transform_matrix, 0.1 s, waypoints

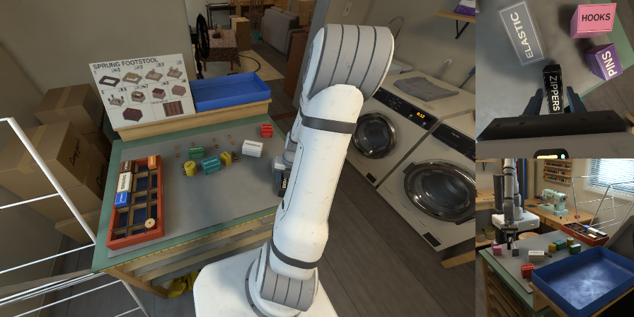R 390 -205 68, 0 0 -100, -53 -85 0, 47. Base. Camera 0 126 715, 65 -20 -73, -30 -95 0
matrix: 0.848 -0.530 0.002 0.390 -0.530 -0.848 -0.001 -0.205 0.003 0.000 -1.000 0.068; gripper: 0.047
base: 0.000 0.000 0.000

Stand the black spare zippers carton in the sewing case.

matrix: 0.848 -0.529 0.011 0.390 -0.529 -0.848 -0.008 -0.205 0.014 0.001 -1.000 0.068; gripper: 0.042
